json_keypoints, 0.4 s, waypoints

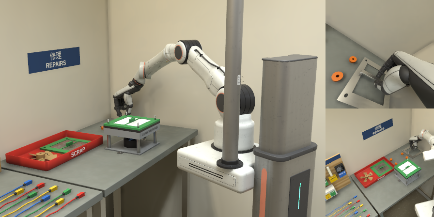R 886 -59 47, 1 0 -100, 95 32 1, 0, tips 22 51 176, 24 80 177, 9 62 102, -14 57 91, -30 56 82. Base. Camera -953 1188 605, 75 -62 -23, -64 -77 0
{"arm": {"points": [884.9, -58.7, 166.7, 876.1, -61.9, 46.7, 895.1, -55.5, 46.8], "thumb": [22.0, 50.5, 175.7], "index": [24.4, 79.6, 177.3], "middle": [9.0, 61.8, 102.1], "ring": [-14.2, 57.3, 90.9], "little": [-30.4, 55.6, 81.7]}, "base": [0.0, 0.0, 0.000]}

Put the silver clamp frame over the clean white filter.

{"arm": {"points": [884.6, -58.5, 173.8, 875.9, -61.7, 53.8, 894.8, -55.3, 53.9], "thumb": [25.3, 83.4, 161.5], "index": [29.7, 47.0, 161.7], "middle": [9.0, 61.5, 96.2], "ring": [-14.2, 58.3, 84.6], "little": [-29.3, 56.8, 76.9]}, "base": [-0.2, -0.1, 0.000]}
